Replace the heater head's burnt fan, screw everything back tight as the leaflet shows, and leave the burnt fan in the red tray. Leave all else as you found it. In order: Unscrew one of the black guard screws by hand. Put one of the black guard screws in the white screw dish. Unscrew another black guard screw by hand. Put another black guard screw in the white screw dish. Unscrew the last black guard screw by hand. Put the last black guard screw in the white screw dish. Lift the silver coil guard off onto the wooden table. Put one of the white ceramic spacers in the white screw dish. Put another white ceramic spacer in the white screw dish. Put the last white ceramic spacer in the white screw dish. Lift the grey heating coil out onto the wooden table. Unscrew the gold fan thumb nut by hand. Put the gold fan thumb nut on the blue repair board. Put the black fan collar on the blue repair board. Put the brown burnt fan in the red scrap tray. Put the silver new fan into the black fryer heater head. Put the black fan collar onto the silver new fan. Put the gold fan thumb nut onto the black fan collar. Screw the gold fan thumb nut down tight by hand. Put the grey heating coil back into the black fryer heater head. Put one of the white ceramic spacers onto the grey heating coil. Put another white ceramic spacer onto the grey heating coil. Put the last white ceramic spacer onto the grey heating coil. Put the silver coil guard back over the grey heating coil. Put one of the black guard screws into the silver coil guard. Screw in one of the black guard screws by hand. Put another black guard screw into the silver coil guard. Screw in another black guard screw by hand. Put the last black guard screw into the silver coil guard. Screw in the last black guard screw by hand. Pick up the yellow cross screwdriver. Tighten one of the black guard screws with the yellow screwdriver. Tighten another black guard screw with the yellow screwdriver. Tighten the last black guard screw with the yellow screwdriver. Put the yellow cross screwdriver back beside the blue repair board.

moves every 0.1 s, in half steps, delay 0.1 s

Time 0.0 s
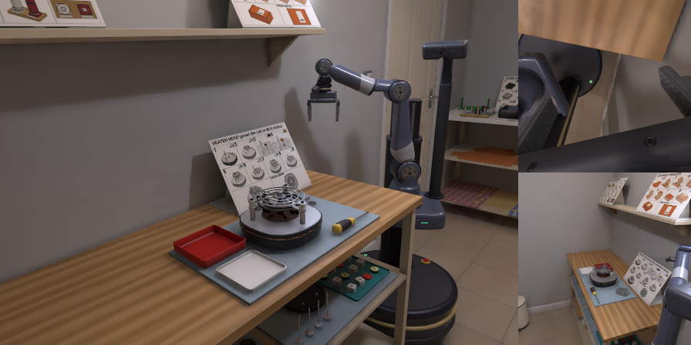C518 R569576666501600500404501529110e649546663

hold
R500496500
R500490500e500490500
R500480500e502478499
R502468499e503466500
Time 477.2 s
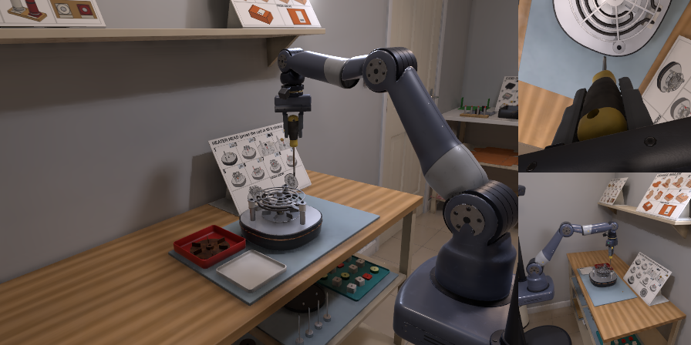C518 R524565542500600499400500500033e575512475

R477500502500448500500
R487498502501466502500
R496498501501482502500
R499498498
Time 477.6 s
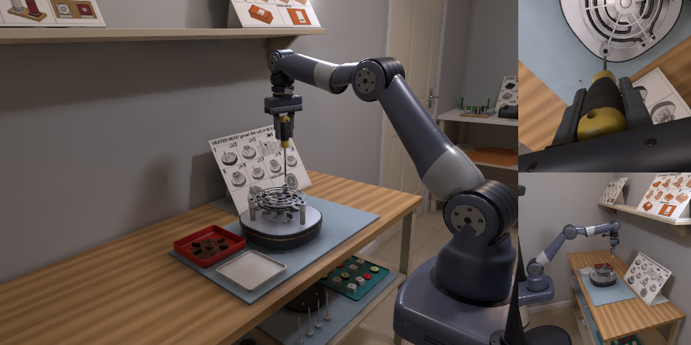C518 R518565544500600500409500458033e570516478

hold
hold
hold
R505500496
R505504494
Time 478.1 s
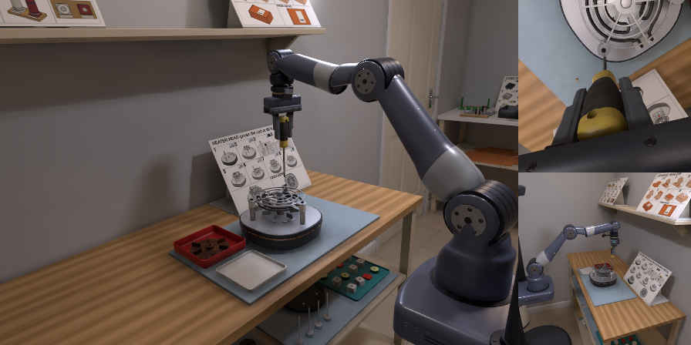C518 R517565544500600500410500456033e570516478

R505504494
R504504492
R504504495
R504506495
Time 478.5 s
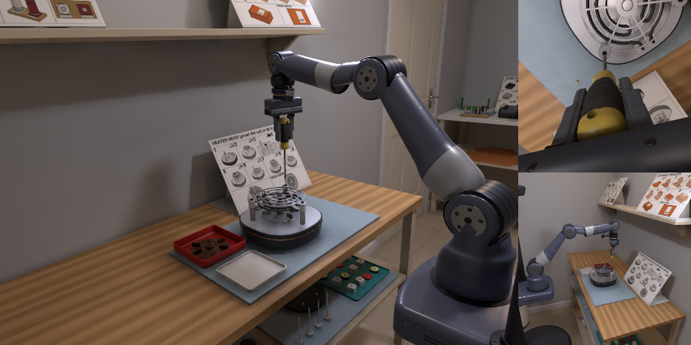C518 R518566542500600500410500456033e571515477

R503508498
R502508499
R502508499
R502508499
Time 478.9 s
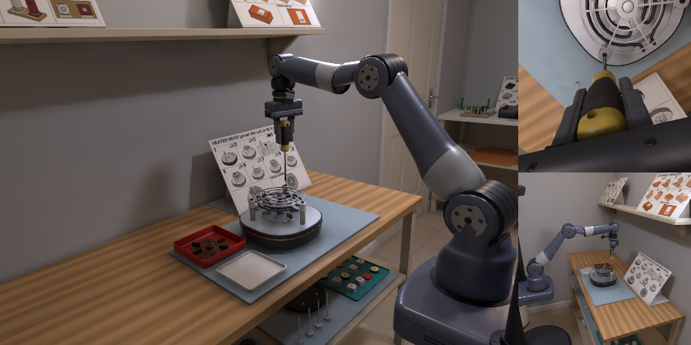C518 R518568542500600500410500456033e571514476

R502508499
R503508498
R503508498
R503508500
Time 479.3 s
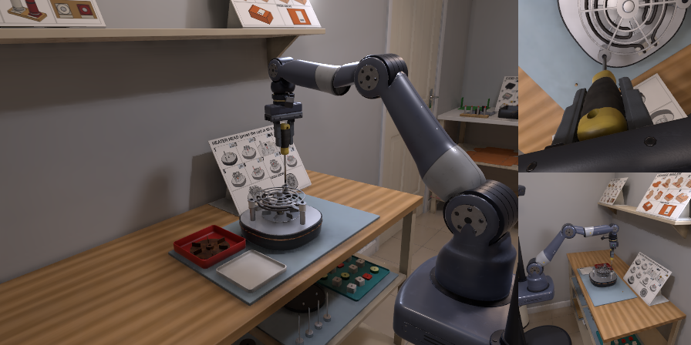C518 R518571542500600500410500456033e571514476

R503508500
R502498499
hold
hold
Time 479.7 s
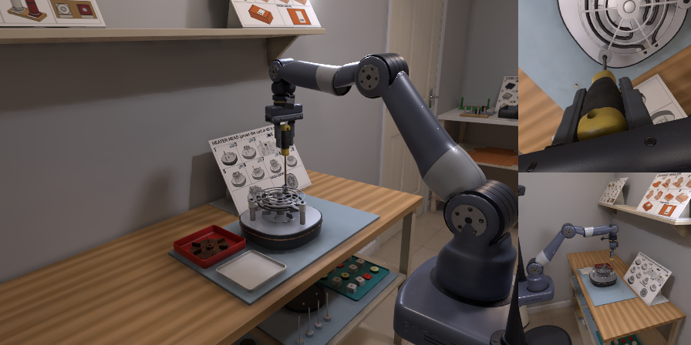C518 R518571542500600500410500456033e572514476

hold
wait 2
R502504499498516501500
R502510499498534501500
R502512499498552501500
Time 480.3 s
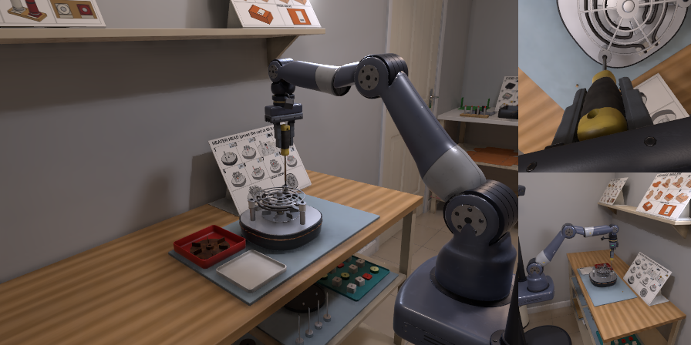C518 R518571542500600500408500461033e571514476

R499512498498566501500
R499512498497580500500
R498512501497590500500
R500512500498590501500
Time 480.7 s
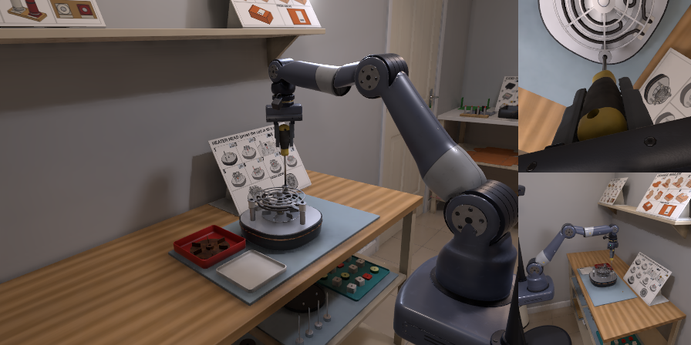C518 R518571542500600501400500508033e571514476

R499506498498592501500
R500506500498592501500
R500506500498592501500
R500506500498592501500
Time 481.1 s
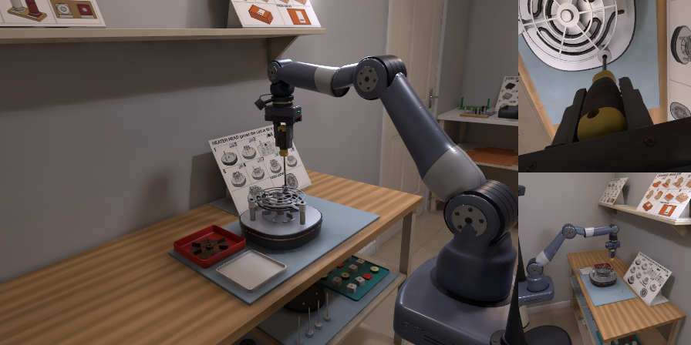C518 R517572542501600500429500570033e571515477

R501506502498594501500
R501506502500594503500
R503506500500592503500
R503506500500594503500
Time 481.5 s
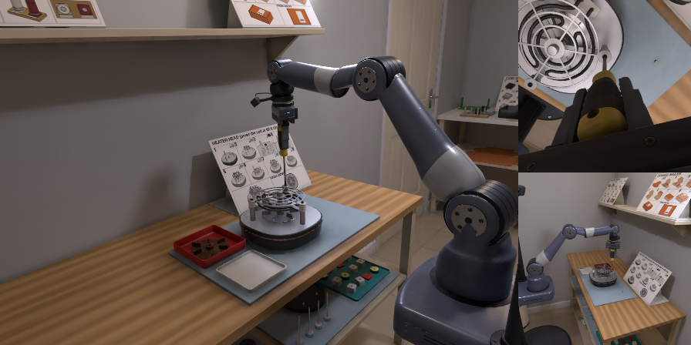C518 R517572543500600500490500599033e571515477

R501506502498594501500
R501506502498592501500
R503506500498590501500
R503506500501578502500
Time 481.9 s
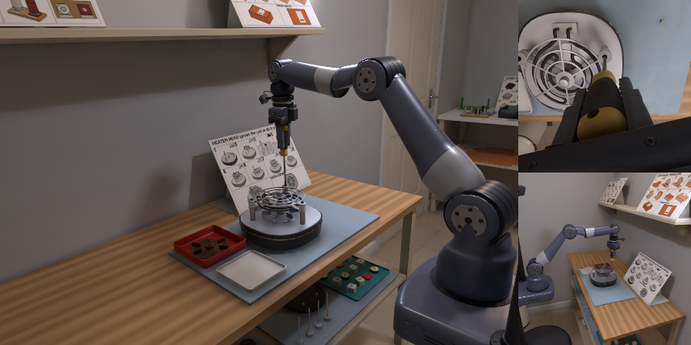C518 R517572543500600500557500582033e571516477

R503506500500566500500
R503506500500560500500
R504506499500560500500
R504506499500562500500
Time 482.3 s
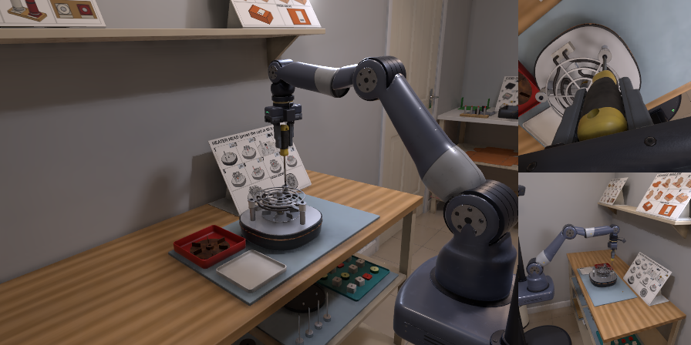C518 R518572543500600500591500542033e571516477

R504506499500562500500
R504506499500560500500
R504506499500560500500
R504506499500560500500
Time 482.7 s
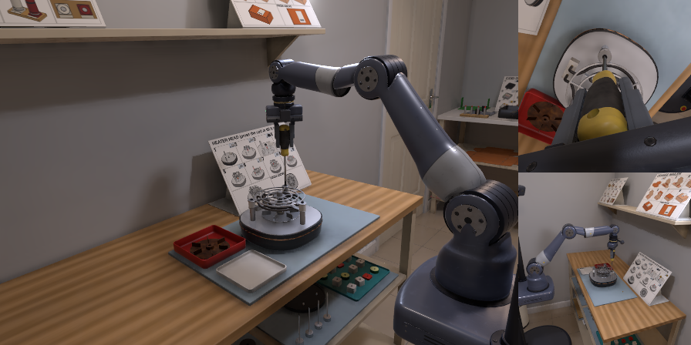C518 R518572543499600500600501498033e571515477

R504506499500560500500
R504506499499562498500
R502506499499560498500
R503506498499560498500
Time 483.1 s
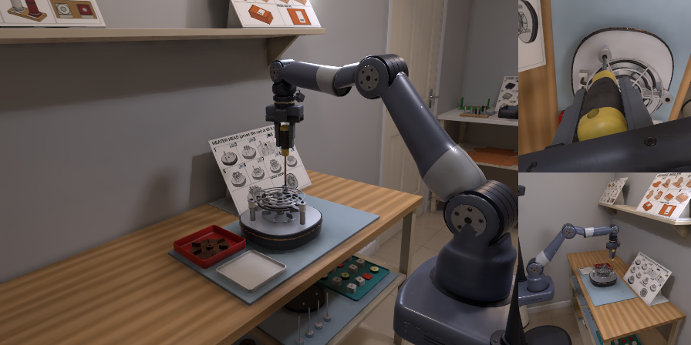C518 R518572543499600500589501454033e572515477

R503506498500560500500
R503506498500560500500
R503506498499560498500
R503506498499560498500
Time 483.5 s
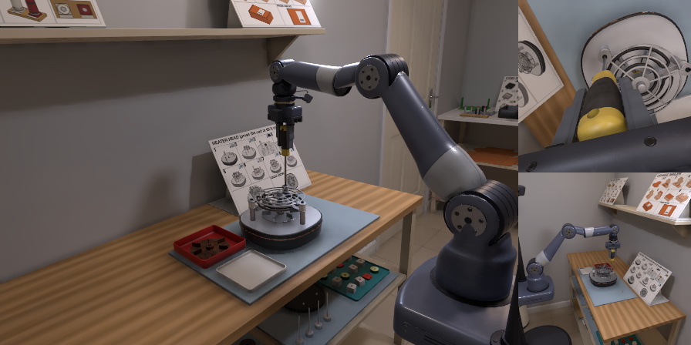C518 R518572543499600500560501420033e572514477

R503506498500560500500
R503506498500560500500
R503506498499560498500
R503506498499560498500
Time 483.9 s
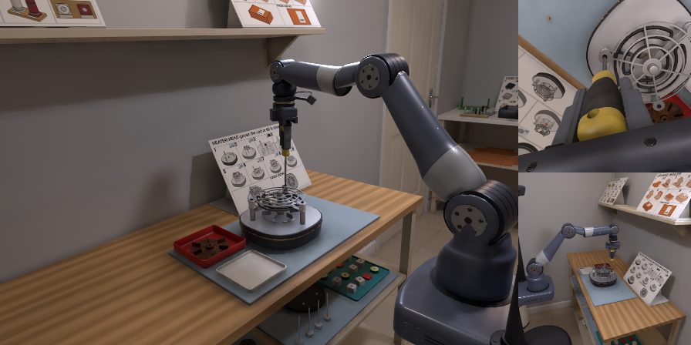C518 R518572543499600501519501402033e572514476

R503506498499562498500
R502506496499562498500
R502506496499560498500
R502506496497560500500
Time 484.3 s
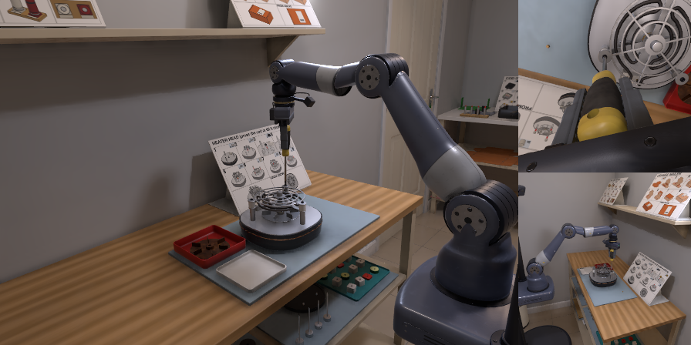C518 R518572542500600501474500404033e572514476

R503506498497556500500
R503506498497536500500
hold
R502506496499502498500
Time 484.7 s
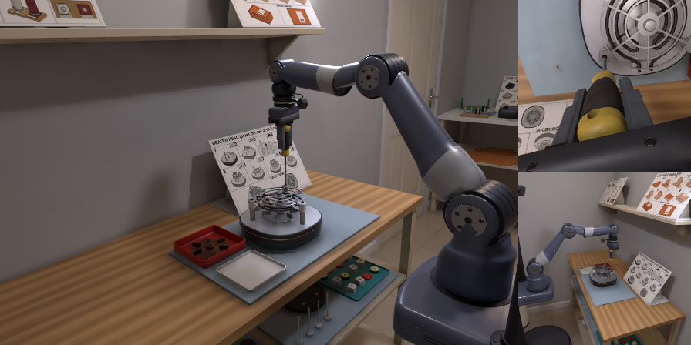C518 R518572542500600500440500420033e572514476

hold
R503506498499498498500
R503506498497486500500
R503504498499476498500
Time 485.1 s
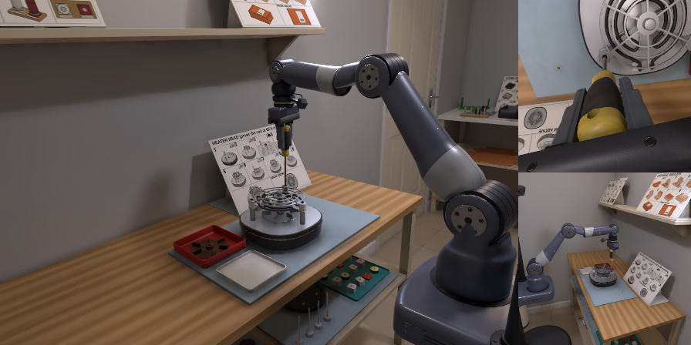C518 R518572542500600501440501420033e572514476

R503496498499482498500
R503490498499488498500
R504488499499470498500
R504492499500442500500
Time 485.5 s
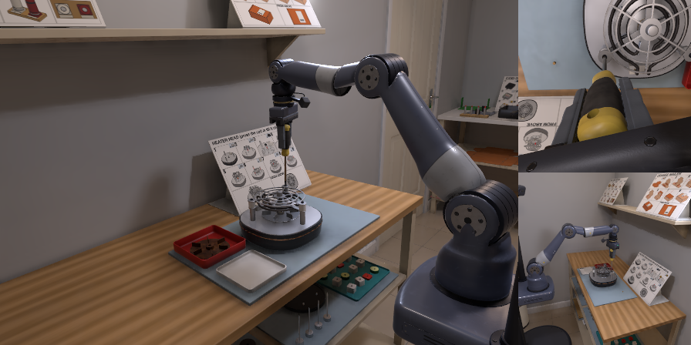C518 R518571542500600500451500413033e572514476

R504498499500418500500
R503498500500400500500
R501498502500392500500
R501498502500392500500
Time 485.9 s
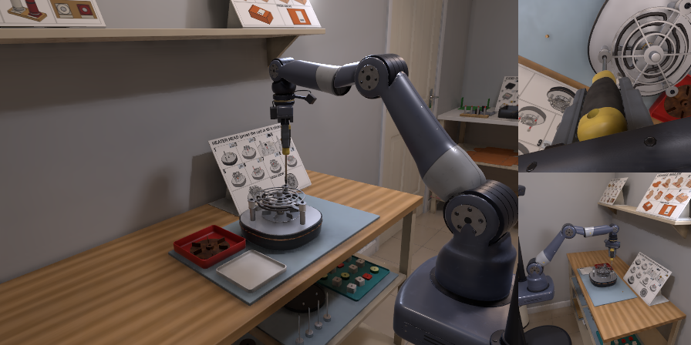C518 R518571543500600500509500400033e572514477

R503498500502392499500
R503498500502390499500
R500496500500390500500
R500498500500392500500
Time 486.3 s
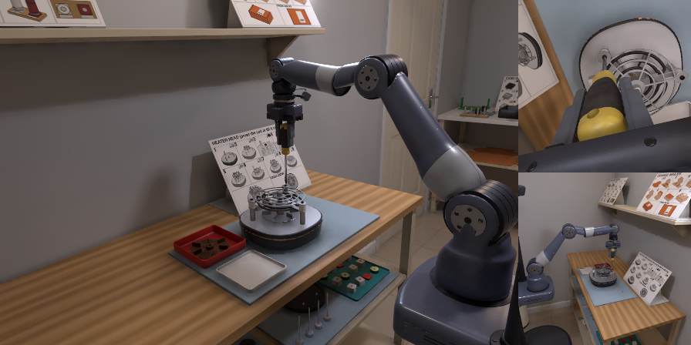C518 R518571543500600500579500439033e571515477

R500498500500392500500
R499498498502392499500
R499498498502390499500
R500498497502390499500
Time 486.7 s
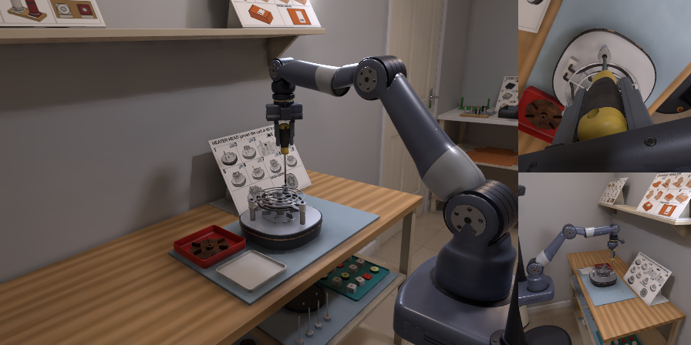C518 R518571543500600500599500517033e571515477

R500498497500390500500
R500498497499390498500
R500498497500390497500
R500498497502392499500
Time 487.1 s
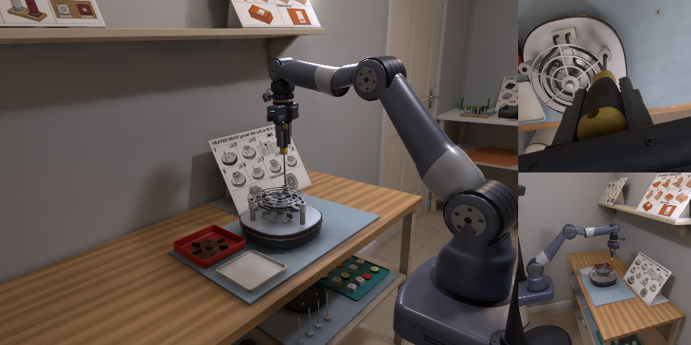C518 R517571543500600499553500585033e571516477

R502498496500392500500
R502498496500390500500
R503498498500392500500
R502498496502392499500
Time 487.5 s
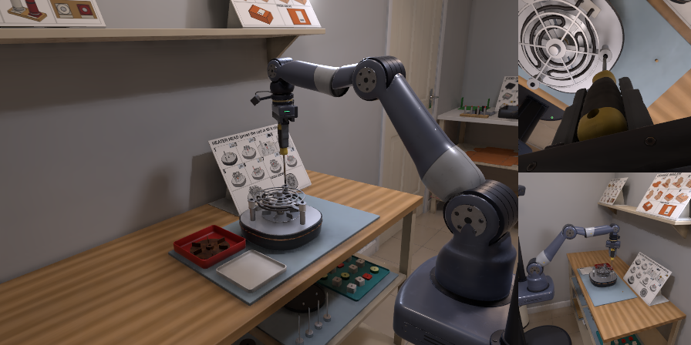C518 R517571543500600500472501596033e571516477

R503498498502390499500
R505496496500390500500
R505496496500392500500
R505498496500390500500
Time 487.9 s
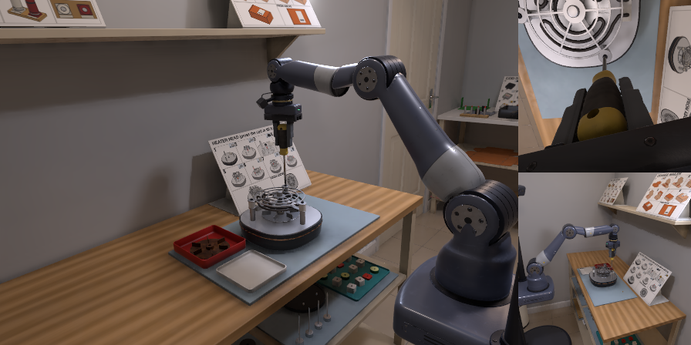C518 R517571542500600500410501544033e571515477

R503500498502390499500
R504504499502398499500
R504506499500436500500
R504508499
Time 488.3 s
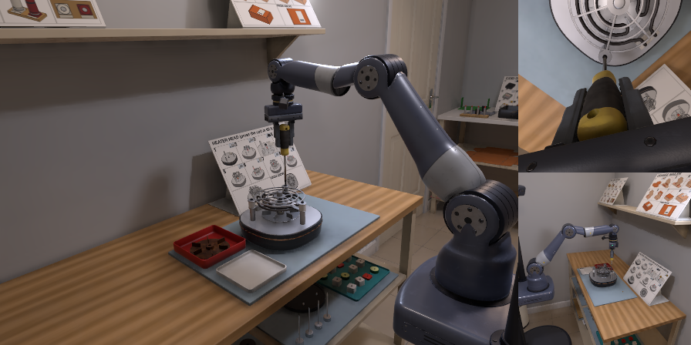C518 R518571542501600500406501465033e571514476

R503506498
hold
hold
R503506498499516498500
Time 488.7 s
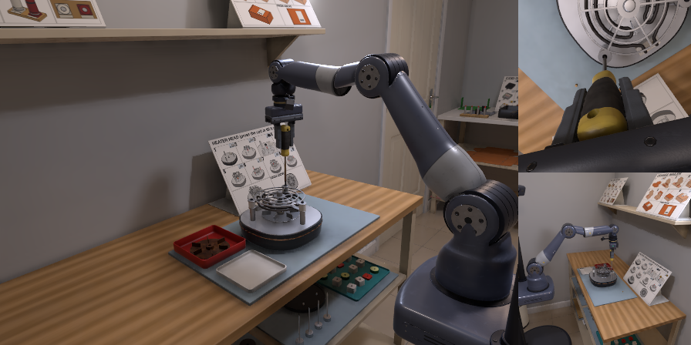C518 R518572542500600501410500457033e572514476

R500508497497534500500
R500508497497552500500
R500508497497568500500
R500508497498580501500
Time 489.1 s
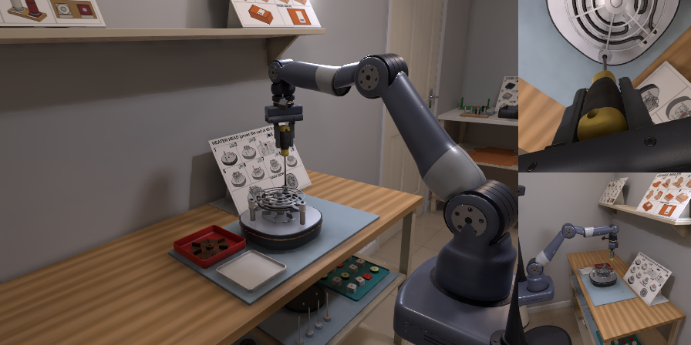C518 R518572542500600501401500485033e571514476

R500508500498590501500
R500508500497592500500
R500508500497594500500
R500508500498594501500
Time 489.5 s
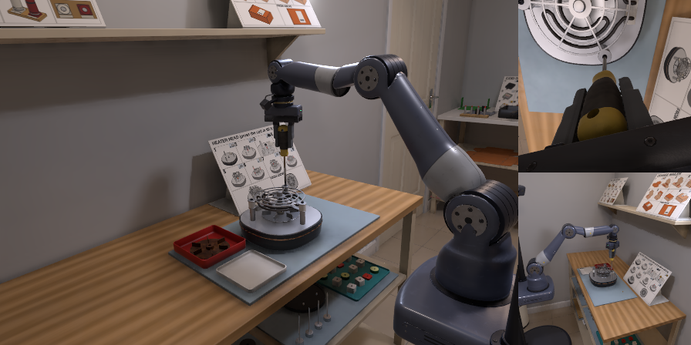C518 R517572542500600500413500549033e571515476

R500506500498594501500
R500506500498594501500
R501506502498590501500
R501506502498580501500
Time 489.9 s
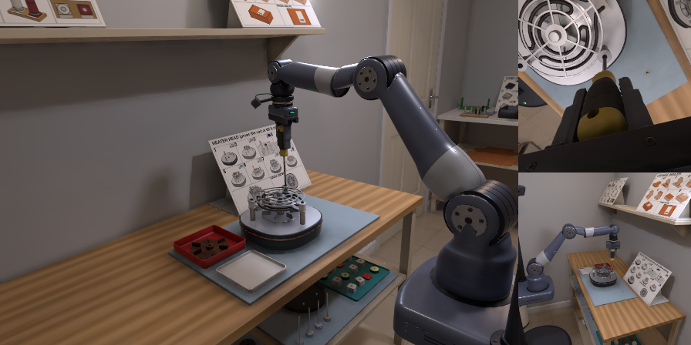C518 R517572543500600500464500593033e571515477

R503506500498570501500
R503506500498564501500
R503506500498562501500
R502506499500562500500
